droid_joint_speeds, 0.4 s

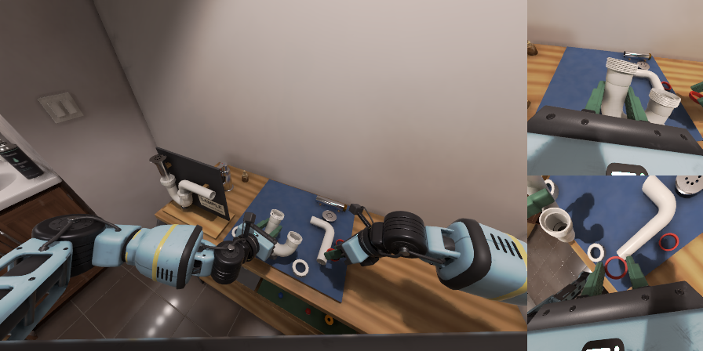R joints 52 66 -64 130 -118 61 33, 360 -214 939, 27 37 -89, 51 -84 -20, 39. L joints 76 27 -107 114 -13 -54 -91, 447 -37 949, 73 -56 -39, -62 -78 -4, 35. Torso joints 511. Base. Camera 106 -1 1447, 77 -1 -64, -1 -100 0

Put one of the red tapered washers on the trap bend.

[0.31, -0.42, 0.18, -0.43, 0.94, 0.26, -0.26, 0.69, 0.00, 0.00, 0.00, 0.00, 0.00, 0.00, 0.00, 0.78, 0.000, 0.000, 0.000, 0.000]
